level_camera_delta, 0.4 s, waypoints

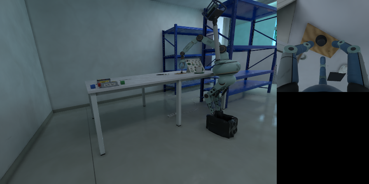R 812 86 2190, 0 100 -1, -90 -1 -44, 57, tips 0 -36 147, 31 18 147, -32 18 147. Base. Camera 947, -2 22 98, 100 7 0

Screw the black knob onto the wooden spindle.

R493545511500500500480t500512498i487493497m513493497 B500500500
